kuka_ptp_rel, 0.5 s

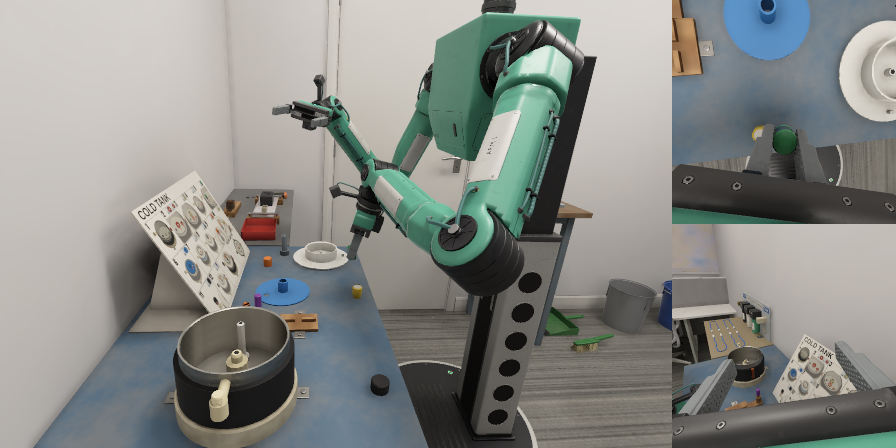R joints 17 15 -10 126 -110 62 -40, 535 -57 431, 44 89 -8, 88 -42 21, 110. L joints 31 39 -73 129 -153 89 66, 377 110 114, 25 -9 -96, -21 -98 4, 23. Torso joints 814. Base. Camera 466 941 471, -5 -95 -32, -100 4 4

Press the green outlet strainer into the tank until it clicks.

R: PTP_REL {A1 -0.17, A2 0.02, A3 0.02, A4 -0.10, A5 0.10, A6 -0.11, A7 -0.26}
L: PTP_REL {A1 -1.23, A2 12.25, A3 14.32, A4 0.90, A5 8.85, A6 -2.10, A7 15.21}
L: GRIP(0.3)
SET_torso({t1 1.4})
